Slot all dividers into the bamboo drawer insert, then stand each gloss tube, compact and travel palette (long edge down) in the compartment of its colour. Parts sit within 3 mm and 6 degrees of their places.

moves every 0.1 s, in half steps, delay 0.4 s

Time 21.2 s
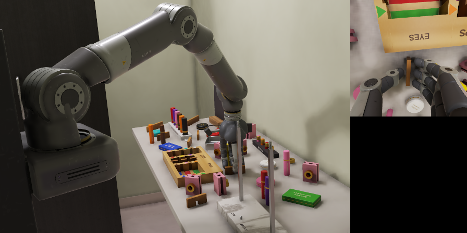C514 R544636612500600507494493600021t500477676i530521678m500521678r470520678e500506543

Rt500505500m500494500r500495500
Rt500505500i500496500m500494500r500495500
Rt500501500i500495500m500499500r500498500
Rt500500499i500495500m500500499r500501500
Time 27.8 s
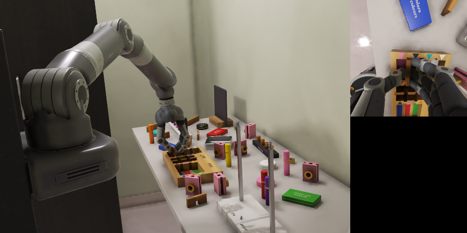C514 R490629655508600502597491521007t500483676i530514678m500514679r470513678e455514572

hold
Rm500501500r500501500
hold
Ri500501500
hold
R500494500
R500480500
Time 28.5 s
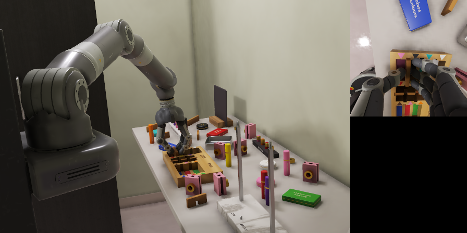C514 R491630655508600502597491521014t500481676i530517678m500518679r470517678e455514572

R500470498
R500470498
R498478500500500502500
R494488500498500508500
R490498497497500514500
R486502495495502518500
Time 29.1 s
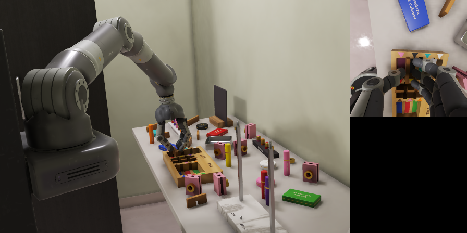C514 R491626655508600502597491521014t500481676i530518678m500518679r470518678e455511571

R484506497495502520500
R490514495497502516500
R494520498499500510500
R498524498
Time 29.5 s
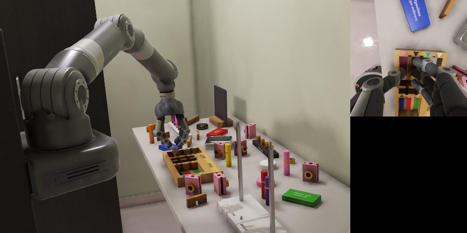C514 R490623655505600501598495521014t500481676i530518678m500518679r470518678e457511570

R498532498m500501500
R498528500r500501500
R498520500m500502500
R498512498
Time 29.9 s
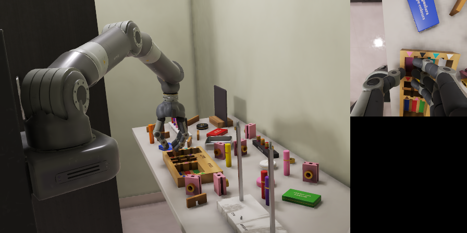C514 R487625654492600499598508520013t500481676i530518678m500517678r470517678e461516570

Ri500501501
Rr500502501
Rm500502501
R498500498t500496499i500505501m500506501r500506501
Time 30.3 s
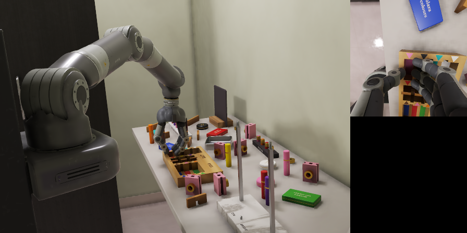C514 R487630654492600499598509520013t500481676i530517678m500517678r470517677e461519571

R498482498i500506501m500507501
R503460486498506500500t500497500r500506501
R508440460500516498500i500501500m500501500r500501500
R514444437500524496500m500498500r500499500
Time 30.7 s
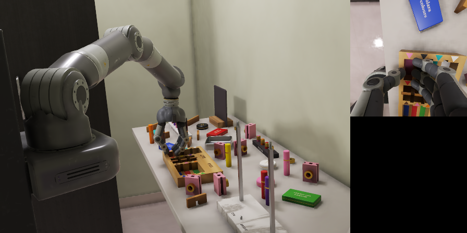C514 R487630654492600499598508520014t500481676i530517678m500517678r470517678e461518571

R517470417500530496500
R517494409498532496500
R519500407498534496500
R517498407498534496500
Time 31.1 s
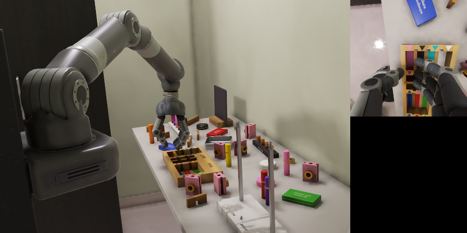C514 R488620648492600500599508512023t500477676i530522679m500523678r470523678e461508568

R517500405498534496500
R519500407496534496500
R517500407496536498500
R517500407496534498500
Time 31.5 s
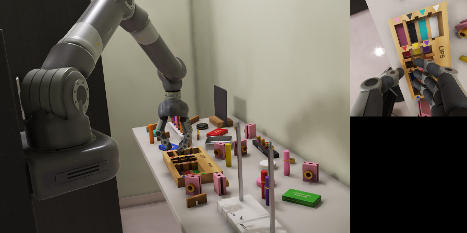C514 R492618628496600501599504487021t500477676i530522679m500521678r470522678e459488560

R519500407496534496500
R519500407496534496500
R517500409496534496500
R519500409496534496500
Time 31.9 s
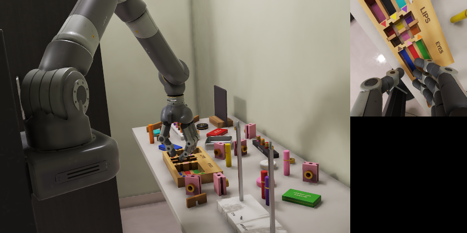C514 R495618609498600501593502463021t500477676i530522679m500521678r470522678e457477553

R519502407496534498500
R519502407494534498500
R517502409494534498500
R515514415496532498500
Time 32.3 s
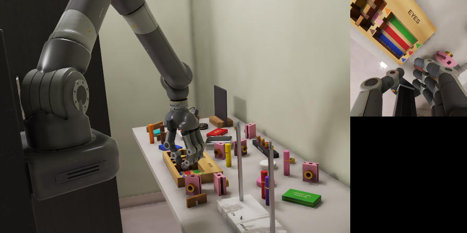C514 R499618588501600499580498440021t500477676i530522679m500521678r470522678e456470547

R514534429496526498500
R513548451496518498500
R505548474498510500500
R500534492
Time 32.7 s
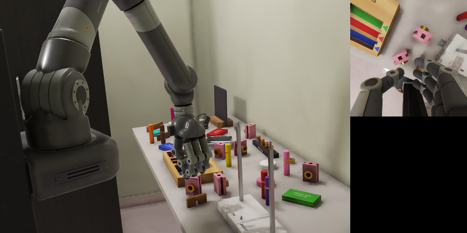C514 R504619565503600495558495419021t500477676i530522679m500521678r470522678e457466542

R500516498
hold
hold
R502510498500500498500
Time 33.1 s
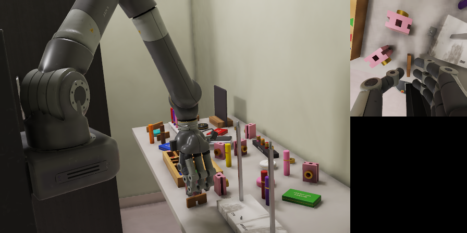C514 R506629556503600493548493413021t500477676i530522679m500521678r470522678e463470544

R502522498
R502526500
R502522502
R498514500
